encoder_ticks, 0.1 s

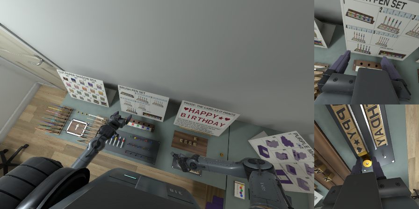R joints 36 38 -125 96 -16 -46 -129, 107 -205 29, 0 0 -100, -98 20 0, 33. L joints -46 22 -1 123 1 -35 21, 312 300 229, 67 0 -74, 0 -100 0, 94. Torso joints 781. Base. Camera 210 14 1005, 30 8 -95, 26 -97 0
2457,2477,623,3146,1865,1521,583,33,1529,2294,2032,3452,2056,1645,2289,94,781,0,0,2048

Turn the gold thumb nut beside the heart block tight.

2456,2477,623,3146,1866,1521,585,15,1528,2294,2032,3453,2056,1645,2290,94,781,0,0,2048
